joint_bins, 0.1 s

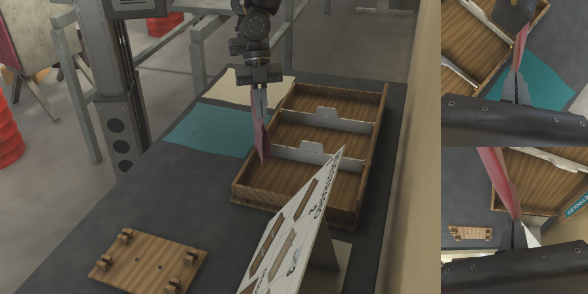R joints 101 34 -139 130 -80 -21 89, 378 -410 188, 5 -47 -88, 99 11 0, 2. L joints 77 -15 -98 92 -58 -22 105, 357 -223 187, 5 -47 -88, -99 -11 0, 2. Torso joints 882. Base. Camera 353 -1301 734, -8 81 -58, 100 4 -7

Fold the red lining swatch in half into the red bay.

128 128 128 129 128 128 129 0 128 128 128 128 128 128 128 0 128 128 128 128
